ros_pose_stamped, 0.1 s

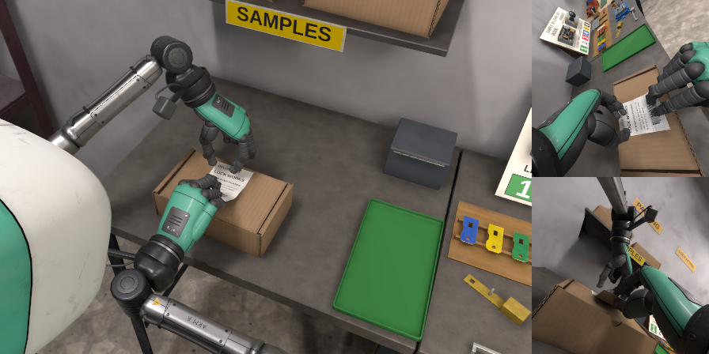R 502 75 945, 87 -4 -50, 50 -2 87, 0, tips 14 41 124, 25 50 125, 5 52 125, -10 43 56, -22 42 51. L 578 87 947, -4 11 -99, -29 95 12, 25, tips 15 -27 124, 23 -67 125, 6 -67 125, -10 -40 66, -22 -39 59. Base. Camera 36 -226 1549, 64 27 -71, 42 -91 3
right_pose: {position: {x: 0.5018, y: 0.0747, z: 0.9450}, orientation: {x: 0.626, y: 0.597, z: 0.346, w: 0.364}}
right_gripper: {position: 0.0000}
right_thumb: {thumb_x: 0.0142, thumb_y: 0.0406, thumb_z: 0.1236}
right_index: {index_x: 0.0245, index_y: 0.0501, index_z: 0.1253}
right_middle: {middle_x: 0.0051, middle_y: 0.0516, middle_z: 0.1247}
right_ring: {ring_x: -0.0099, ring_y: 0.0426, ring_z: 0.0559}
right_little: {little_x: -0.0219, little_y: 0.0419, little_z: 0.0506}
left_pose: {position: {x: 0.5783, y: 0.0866, z: 0.9473}, orientation: {x: 0.146, y: -0.988, z: -0.058, w: 0.012}}
left_gripper: {position: 0.0252}
left_thumb: {thumb_x: 0.0148, thumb_y: -0.0266, thumb_z: 0.1241}
left_index: {index_x: 0.0233, index_y: -0.0668, index_z: 0.1252}
left_middle: {middle_x: 0.0064, middle_y: -0.0669, middle_z: 0.1249}
left_ring: {ring_x: -0.0099, ring_y: -0.0401, ring_z: 0.0658}
left_little: {little_x: -0.0216, little_y: -0.0395, little_z: 0.0592}
base: {forward: 0.0000, left: 0.0000, turn_left: 0.000}

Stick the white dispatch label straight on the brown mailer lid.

right_pose: {position: {x: 0.5018, y: 0.0748, z: 0.9449}, orientation: {x: 0.625, y: 0.597, z: 0.346, w: 0.364}}
right_gripper: {position: 0.0002}
right_thumb: {thumb_x: 0.0171, thumb_y: 0.0572, thumb_z: 0.1167}
right_index: {index_x: 0.0214, index_y: 0.0410, index_z: 0.1214}
right_middle: {middle_x: 0.0054, middle_y: 0.0433, middle_z: 0.1205}
right_ring: {ring_x: -0.0102, ring_y: 0.0420, ring_z: 0.0561}
right_little: {little_x: -0.0214, little_y: 0.0415, little_z: 0.0508}
left_pose: {position: {x: 0.5806, y: 0.0688, z: 0.9270}, orientation: {x: 0.142, y: -0.988, z: -0.050, w: 0.010}}
left_gripper: {position: 0.0250}
left_thumb: {thumb_x: 0.0144, thumb_y: -0.0267, thumb_z: 0.1242}
left_index: {index_x: 0.0233, index_y: -0.0670, index_z: 0.1252}
left_middle: {middle_x: 0.0056, middle_y: -0.0667, middle_z: 0.1251}
left_ring: {ring_x: -0.0099, ring_y: -0.0402, ring_z: 0.0656}
left_little: {little_x: -0.0214, little_y: -0.0395, little_z: 0.0593}
base: {forward: 0.0000, left: 0.0001, turn_left: 0.000}
